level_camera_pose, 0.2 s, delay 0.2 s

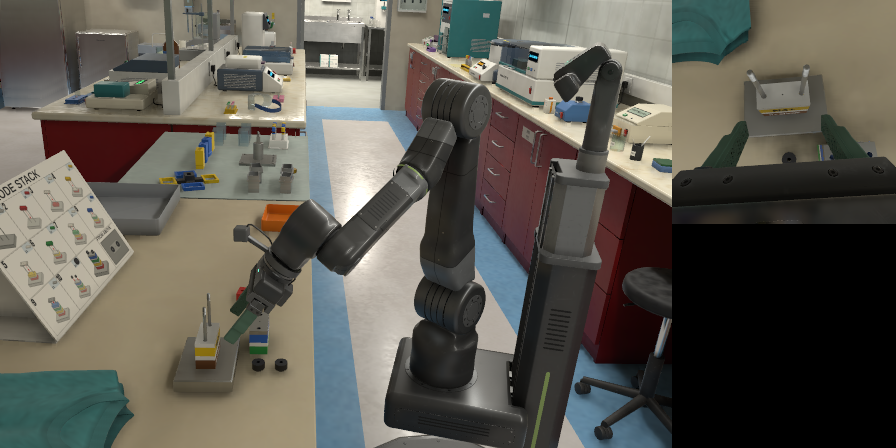R -153 562 933, -57 82 -3, -5 0 100, 84. Base. Camera 664, 2 37 93, 100 -4 0
R462641483443582497495500600084 B500500500

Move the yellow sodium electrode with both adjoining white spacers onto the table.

R457645483443582497495500600084
